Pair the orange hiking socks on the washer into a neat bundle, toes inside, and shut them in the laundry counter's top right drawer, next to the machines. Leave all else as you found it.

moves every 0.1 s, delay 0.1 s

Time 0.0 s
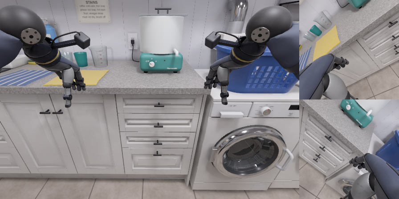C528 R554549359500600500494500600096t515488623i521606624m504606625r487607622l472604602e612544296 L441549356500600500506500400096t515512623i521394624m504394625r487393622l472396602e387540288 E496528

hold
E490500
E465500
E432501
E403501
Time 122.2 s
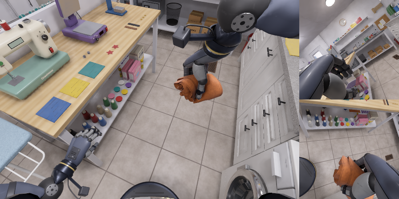C554 R532581318514590460469543585021t516528625i521563626m504563625r487558622l472559609e611525294 L443651309523574563474567430032t515477624i521430625m504430625r488429622l473427609e366581244 E500554

B505500500
hold
hold
B501500500
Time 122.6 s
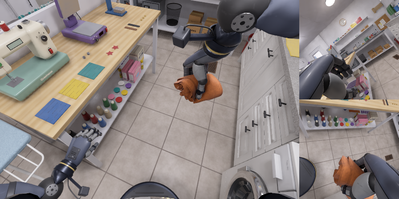C554 R532581318514590460469543585021t516528625i521563626m504563625r487558622l472559609e611525293 L443651309523574563474567430032t515477624i521430625m504430625r488429622l473427609e366581243 E500554

B502500500
B504500500
B506500500
B507500500
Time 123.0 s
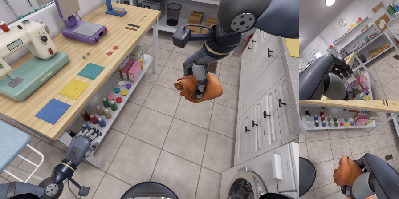C554 R532581318514591460469542585021t516528625i521563626m504563625r487558622l472559609e611525294 L443651309523574563474567430032t515477624i521430625m504430625r488429622l473427609e366581244 E500554

B508500500
B509500500
B510500500
B510500500
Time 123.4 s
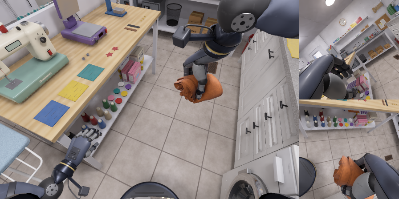C554 R532581318514591460469543585021t516528625i521563626m504563625r487558622l472559609e611525294 L443651309523574563474567430032t515477624i521430625m504430625r488429622l473427609e366581244 E500554

B510500500
B510500500
B510500501
B510500501
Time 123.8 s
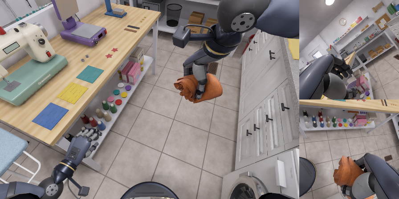C554 R532581318514590460469543585021t516528625i521563626m504563625r487558622l472559609e611525294 L443651309523574563474567430032t515477624i521430625m504430625r488429622l473427609e366581244 E500554

B509500500
B507500500
B506500500
B505500500
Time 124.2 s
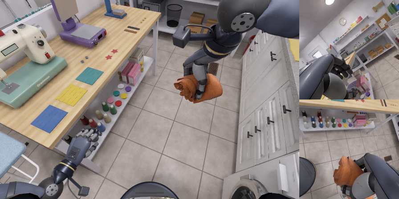C554 R532581318514590460469543585021t516528625i521563626m504563625r487558622l472559609e611525293 L443651309523574563474567430032t515477624i521430625m504430625r488429622l473427609e366581243 E500554

B504500500
hold
hold
hold
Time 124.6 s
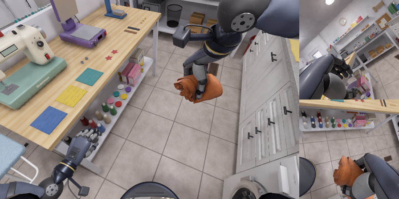C554 R532581318514590460469543585021t516528625i521563626m504563625r487558622l472559609e611525293 L443651309523574563474567430032t515477624i521430625m504430625r488429622l473427609e366581243 E500554

B501500500
B503500500
B504500500
B505500500
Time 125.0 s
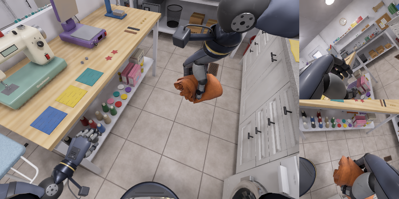C554 R532581318514591460469542585021t516528625i521563626m504563625r487558622l472559609e611525294 L443651309523574563474567430032t515477624i521430625m504430625r488429622l473427609e366581244 E500554

B505500500
B506500500
B507500500
B508500500
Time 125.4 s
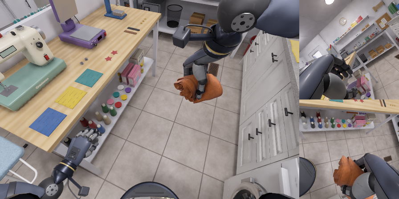C554 R532581318514591460469543585021t516528625i521563626m504563625r487558622l472559609e611525294 L443651309523574563474567430032t515477624i521430625m504430625r488429622l473427609e366581244 E500554

B508500500
B509500500
B510500500
B511500500
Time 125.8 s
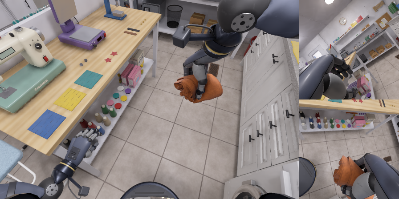C554 R532581318514591460469543585021t516528625i521563626m504563625r487558622l472559609e611525294 L443651309523574563474567430032t515477624i521430625m504430625r488429622l473427609e366581244 E500554

B511500500
B512500500
B512500500
B513500500
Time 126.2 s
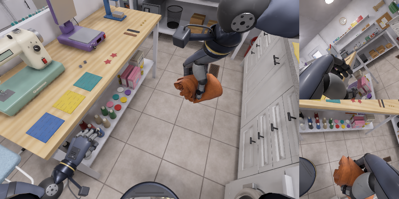C554 R532581318514591460469543585021t516528625i521563626m504563625r487558622l472559609e611525294 L443651309523574563474567430032t515477624i521430625m504430625r488429622l473427609e366581244 E500554

B514500500
B515500501
B515500501
B515500500
